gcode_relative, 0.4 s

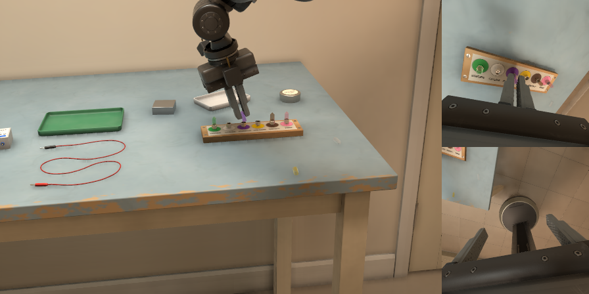R 386 -36 320, 0 0 -100, 0 -100 0, 110. L 677 228 50, -10 -26 -96, -35 -90 28, 7. Camera -238 920 489, 75 -52 -41, -58 -81 -3

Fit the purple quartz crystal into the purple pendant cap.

T2 G91 G1 X1.0 Y2.3 Z-4.0 A0.0 B0.0 C0.0 S0.0
